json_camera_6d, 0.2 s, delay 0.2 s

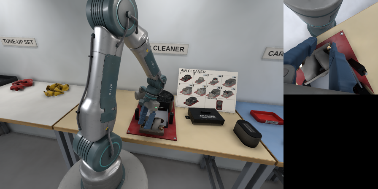R -1 156 728, -31 92 25, -56 -39 74, 40. Base. Camera 536, 2 -89 -45
{"arm": {"position": [-0.001, 0.156, 0.728], "rotation": [-0.770, -0.092, -0.631, -0.556, -0.386, 0.736], "gripper": 0.040}, "base": [0.000, 0.000, 0.000]}

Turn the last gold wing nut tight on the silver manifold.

{"arm": {"position": [-0.001, 0.163, 0.703], "rotation": [-0.773, -0.083, -0.629, -0.557, -0.387, 0.735], "gripper": 0.040}, "base": [0.000, 0.000, 0.000]}
